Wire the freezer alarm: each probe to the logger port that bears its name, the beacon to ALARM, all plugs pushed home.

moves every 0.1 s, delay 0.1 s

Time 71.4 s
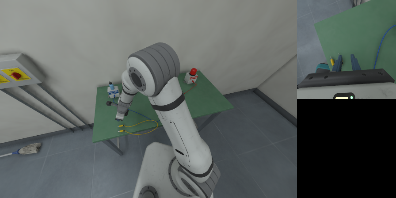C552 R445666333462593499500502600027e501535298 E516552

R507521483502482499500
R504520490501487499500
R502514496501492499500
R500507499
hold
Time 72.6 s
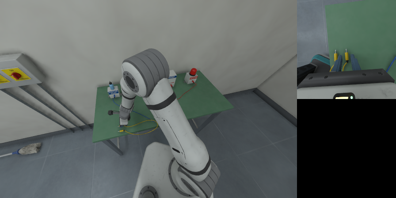C552 R447678327465593492477500597027e496541303 E516552

R500511499
R500507499
hold
hold
R500501500500500500474
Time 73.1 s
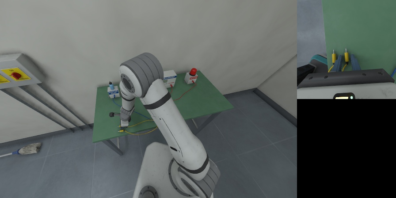C552 R447682327465593492477500597027e494543305 E516552

hold
hold
hold
hold
R500501501
hold
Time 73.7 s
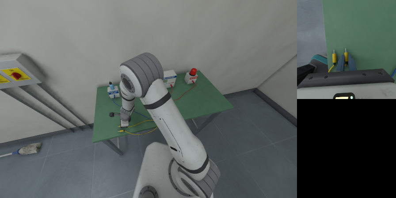C552 R447682327465593492477500597011e494543305 E516552

hold
R500493501
R500483501
R500469505500504500500
R502462509499508500500
R504464519499514501500
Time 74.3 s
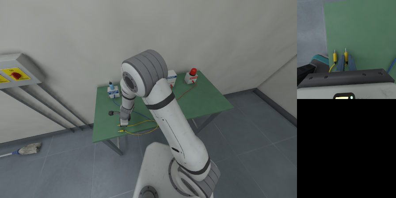C552 R447674328464593493480500598011e500537300 E516552

R506473526499519501500
R507484531499521501500
R507493533499521500500
R508498533499521500500
R508500533499521500500
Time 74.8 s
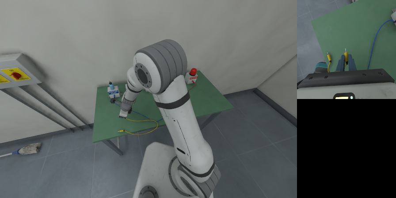C552 R451664342463593503513502599011e506534301 E516552

R508500532499521501500
R509500533500521501500
R509500533500522500500
R509500533499522500500
R508500533499521501500
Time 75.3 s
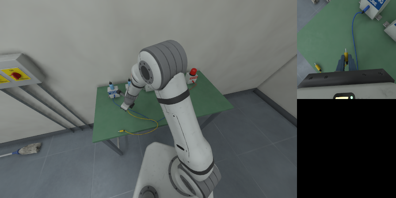C552 R455664358466593515548503588011e507536305 E516552

R508500533499521501500
R509500532499521500500
R509500532499521500500
R509500532500521501500
R509501532500522501500
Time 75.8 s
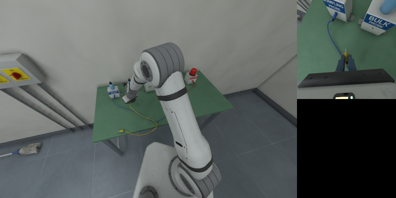C552 R459664373472593524573505568011e508539310 E516552

R508504533499522501500
R506508535499521500500
R504516536499520500500
R501521534499519501500
R499519525499514501500
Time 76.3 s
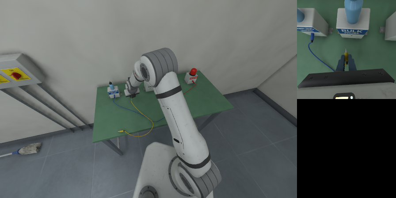C552 R462669392482593532594506535011e505549320 E516552

R499513515500508500500
hold
R499502501
hold
R500500500
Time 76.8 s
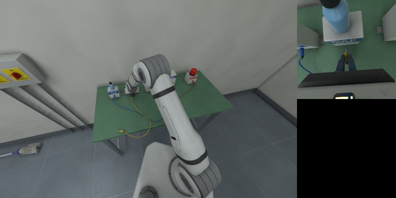C552 R462673398485593533597507525011e504553322 E516552

hold
hold
hold
R500500503
R500499507
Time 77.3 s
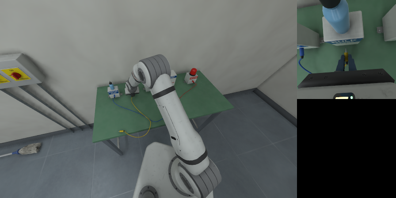C552 R462673398485593533597507525011e504553322 E516552

R500499509
R499499509
R499500508
R498500509
R498500510
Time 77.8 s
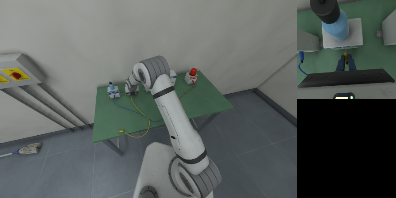C552 R462673402485593533597507525011e504555324 E516552

R498500513
R497500516
R497500517
R497500515
hold
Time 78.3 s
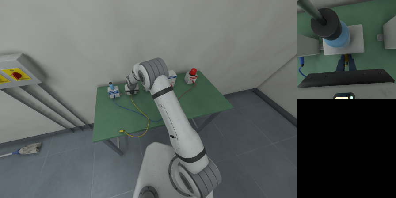C551 R461673406486594530597507525011e503558327 E516552

hold
hold
R499500507
R500500503
R501500500
R501500499502500501500
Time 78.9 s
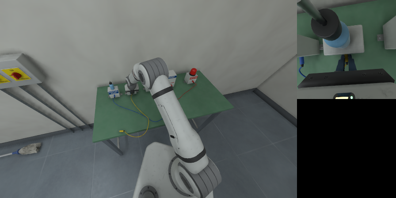C551 R461673405486594532597507525010e503558326 E516552

hold
hold
R501500499500500500510
hold
R500499499
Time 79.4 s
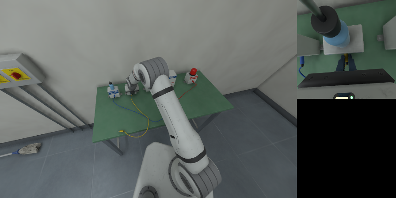C552 R461673405484593533596507525012e504557326 E516552

hold
hold
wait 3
R502493497500500500503
R503486492500500500507
R503477483500497500500
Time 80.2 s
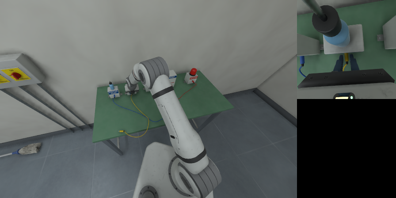C552 R461672404484593533597507525023e504555324 E516552

R502476473500492500500
R499479463501486500500
R496486456502482500500
R493493453502480500500
R492497453501479500500
